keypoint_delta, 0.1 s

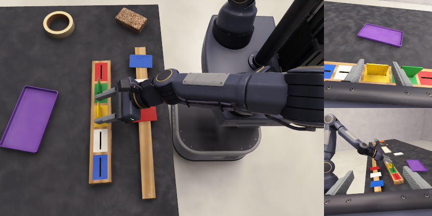R -47 538 684, -2 7 -100, -100 3 2, 110. L -130 680 278, -85 53 -7, -8 0 100, 61. Camera 764, 6 92 39, 100 -6 0

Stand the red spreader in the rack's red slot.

R500500500501500500501500500 L519491501501501501494491501
